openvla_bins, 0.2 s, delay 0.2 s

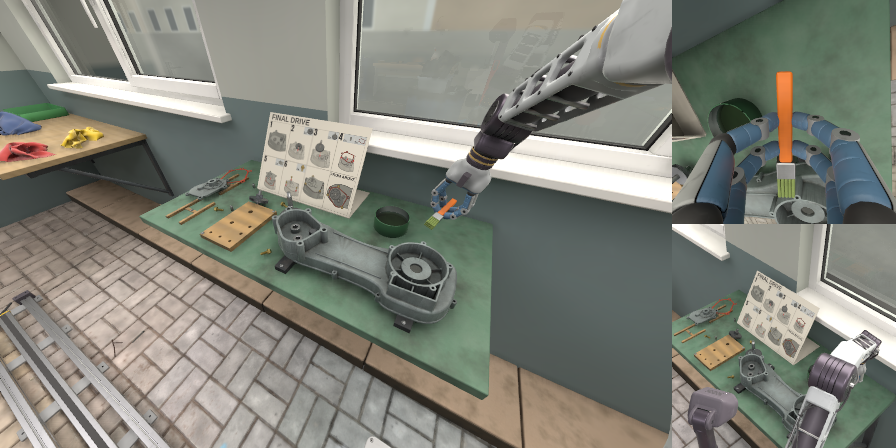R 303 -43 642, -17 66 73, 71 60 -37, 9, tips 19 -11 145, 18 14 146, -18 14 145, -18 -11 145. Base. Head 29 39. Camera 491, 0 -78 -63

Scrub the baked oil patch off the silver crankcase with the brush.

142 147 148 119 158 145 0 128 128 128 128 128 128 128 128 128 128 128 128 128 128 128 128 128
